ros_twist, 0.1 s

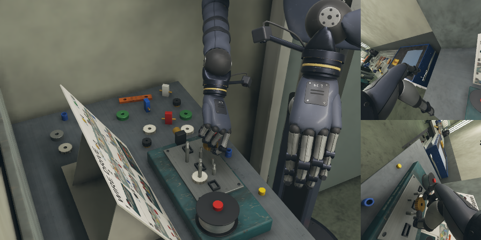R 238 -275 978, 24 -34 -91, 81 59 -1, 18, tips 17 24 106, 17 69 107, 7 44 63, -10 42 56, -22 42 51. L 503 -78 1239, 0 0 -100, -100 0 0, 96, tips 15 12 123, 21 -106 124, 4 -106 125, -13 -107 122, -28 -104 102. Camera 1074 -125 1739, -76 -20 -62, -26 97 0

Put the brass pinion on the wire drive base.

right_twist: {linear: {x: 0.022, y: 0.030, z: -0.060}, angular: {x: 0.00, y: -0.02, z: 0.18}}
right_gripper: {position: 0.003}
right_thumb: {thumb_x: 0.000, thumb_y: 0.000, thumb_z: 0.000}
right_index: {index_x: 0.000, index_y: 0.000, index_z: 0.000}
right_middle: {middle_x: 0.000, middle_y: 0.000, middle_z: 0.000}
right_ring: {ring_x: 0.000, ring_y: 0.000, ring_z: 0.000}
right_little: {little_x: 0.000, little_y: 0.000, little_z: 0.000}
left_twist: {linear: {x: 0.000, y: 0.000, z: 0.000}, angular: {x: 0.00, y: 0.00, z: 0.00}}
left_gripper: {position: 0.096}
left_thumb: {thumb_x: 0.000, thumb_y: 0.000, thumb_z: 0.000}
left_index: {index_x: 0.000, index_y: 0.000, index_z: 0.000}
left_middle: {middle_x: 0.000, middle_y: 0.000, middle_z: 0.000}
left_ring: {ring_x: 0.000, ring_y: 0.000, ring_z: 0.000}
left_little: {little_x: 0.000, little_y: 0.000, little_z: 0.000}
